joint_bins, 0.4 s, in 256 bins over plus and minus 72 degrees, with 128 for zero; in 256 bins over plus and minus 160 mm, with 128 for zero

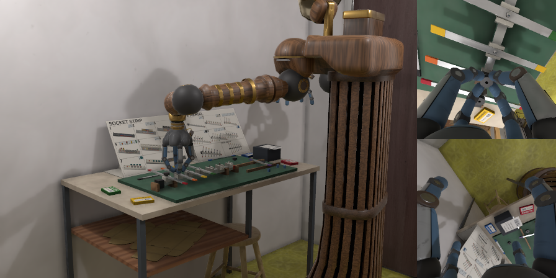R joints 102 116 -95 106 114 -79 -89, 451 -677 318, 0 0 -100, 0 100 0, 195, tips 0 -110 179, 109 0 179, 0 109 179, -109 0 179. L joints 65 86 -100 118 81 -83 100, 580 323 91, 0 0 -100, -69 -73 0, 21, tips 0 20 178, 20 0 178, 0 -20 177, -20 0 178. Torso joints 343. Base. Camera -612 1918 573, 53 -83 -17, -84 -54 0

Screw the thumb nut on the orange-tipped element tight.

128 128 128 128 128 128 128 255 128 128 128 128 128 128 128 128 128 128 128 128 127 132 126 128 130 132 55 8 128 128 128 128 128 128 128 128 128 128 128 128 126 128 128 128
